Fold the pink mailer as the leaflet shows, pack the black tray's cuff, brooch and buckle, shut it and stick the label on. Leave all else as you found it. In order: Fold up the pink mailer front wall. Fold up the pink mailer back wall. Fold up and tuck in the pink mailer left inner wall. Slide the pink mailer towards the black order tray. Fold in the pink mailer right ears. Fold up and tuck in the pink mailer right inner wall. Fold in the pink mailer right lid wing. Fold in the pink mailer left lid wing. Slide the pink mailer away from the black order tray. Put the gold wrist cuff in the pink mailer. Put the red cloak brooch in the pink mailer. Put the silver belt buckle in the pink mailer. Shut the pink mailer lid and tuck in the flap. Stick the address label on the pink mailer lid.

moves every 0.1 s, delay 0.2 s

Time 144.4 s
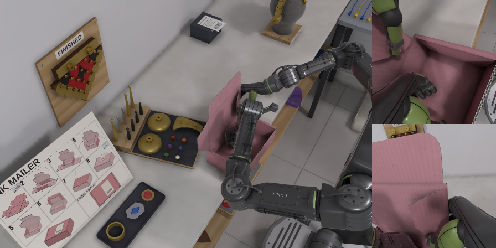C551 R544784500453570447422495562021t515531623i521565625m504568625r487565622l473567609e654756544 L552807471513589456538454420057t515490624i521418626m504417625r488417622l473414609e535763400

Rt501509498i500497500
Rt501509497i500496499m500497500r500498500l500498500
Rt501509497i500494499m500497500r500498500
Rt501509497i500493498m500497499r500498500l500498500
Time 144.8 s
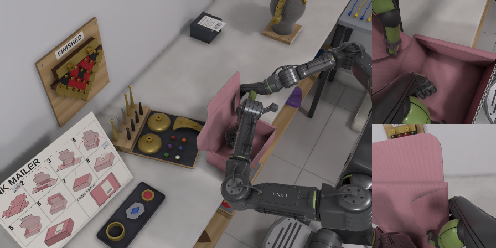C551 R544784500453570447422495562012t515537622i521562624m504565624r487563622l473565609e654756544 L552807471513589456538454420057t515490624i521418625m504417625r488417622l473414609e535763400

Rt501508497i500493498m500497499r500498500l500498500
Rt501509497i499493498m500497499r500498500 Li502474496
Li502473496
Rl500499500
Rt501510497i500492498m500498500r500499500l500499500
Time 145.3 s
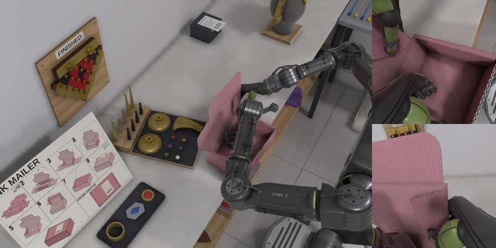C551 R544784500453570447422495563005t516540621i521560624m504560623r487560622l473562609e654756544 L552807471513589456538454420058t515490624i521418625m504417625r488417622l473414609e535763400

Rl500498500
R499500502i500491497r500498500
R499501502t501511496m501497499r500497500l500498500
Ri500491497 Li503474497
Rr501496499
hold
Rt500509497i499493498m500498500r500498499
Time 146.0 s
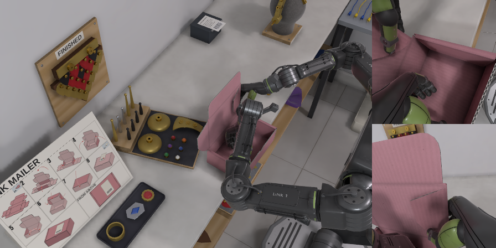C551 R544784500453570447422495562004t516540622i521559624m505559624r488558622l473559609e654756544 L552807471513589456538454420058t515490624i521417625m504417625r488417622l473414609e535763400

Rt500503499i499498499m500499500r500499500
Rt500499500i500501500m500501500r499502500l500501500
Rt500497500i500504500m500504500r500504500l500504500
Rt500495500i500505500m500506500r500505500l500506500
Rt499490501i500507501m500506501r500510500l500509500
Rt499489501m500505501l500508500
Rt499489501
Rt500492501l499503500
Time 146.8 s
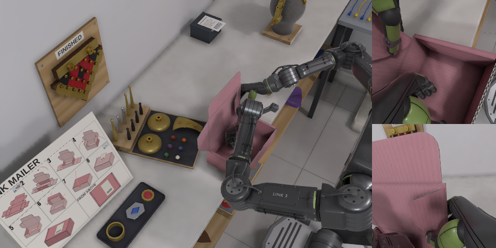C551 R544784500453570447422495563016t516533623i521564625m505564624r487563622l473565609e654756544 L552807471513589456538454420058t515490624i521417625m504417625r488417622l473414609e535763400

Rt500495501i500501500r500500499
R500499501t500495501i500503500m499504501r500502499l499503500
R506497505
R513494510t501495500i500506500m500507501r500506500l500506500 Li502473496
